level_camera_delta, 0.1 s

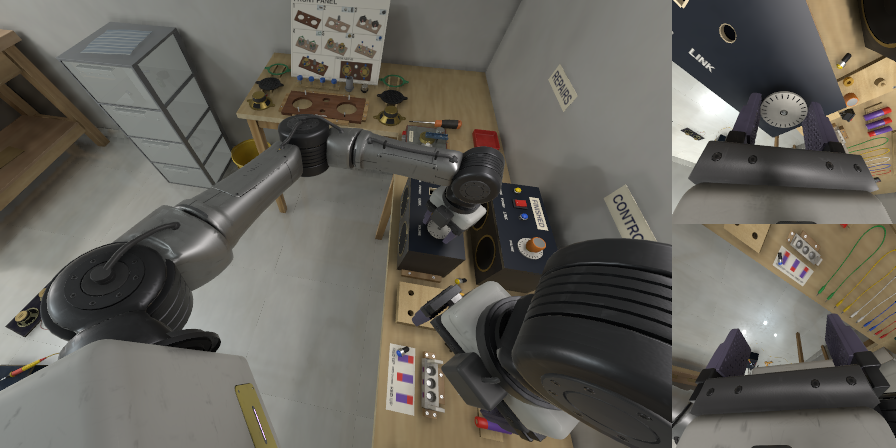R 138 302 12, 0 100 0, 54 0 -84, 94. L 245 490 284, 0 100 0, 57 -1 -82, 53. Base. Camera 652, 0 86 51, 100 0 0

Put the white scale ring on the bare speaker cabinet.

R500500500 L501514500500500500491
